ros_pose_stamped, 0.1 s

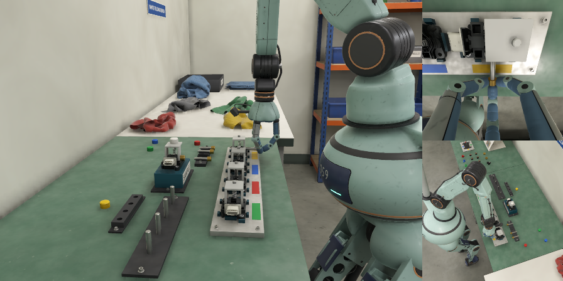R 155 -273 33, 1 1 -100, -70 -71 -1, 7, tips 0 -15 146, 12 7 146, -4 2 143. Base. Camera 471 773 364, -14 -95 -27, -99 15 -2
pose: {position: {x: 0.1553, y: -0.2727, z: 0.0331}, orientation: {x: -0.925, y: 0.381, z: -0.003, w: 0.006}}
gripper: {position: 0.0068}
thumb: {thumb_x: 0.0000, thumb_y: -0.0151, thumb_z: 0.1459}
index: {index_x: 0.0123, index_y: 0.0071, index_z: 0.1462}
middle: {middle_x: -0.0042, middle_y: 0.0024, middle_z: 0.1425}
base: {forward: 0.0000, left: 0.0000, turn_left: 0.000}

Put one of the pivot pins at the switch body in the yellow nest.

pose: {position: {x: 0.1582, y: -0.2737, z: 0.0328}, orientation: {x: -0.925, y: 0.380, z: -0.004, w: 0.006}}
gripper: {position: 0.0004}
thumb: {thumb_x: 0.0000, thumb_y: -0.0052, thumb_z: 0.1410}
index: {index_x: 0.0035, index_y: -0.0039, index_z: 0.1394}
middle: {middle_x: -0.0020, middle_y: 0.0006, middle_z: 0.1408}
base: {forward: 0.0000, left: -0.0002, turn_left: 0.000}
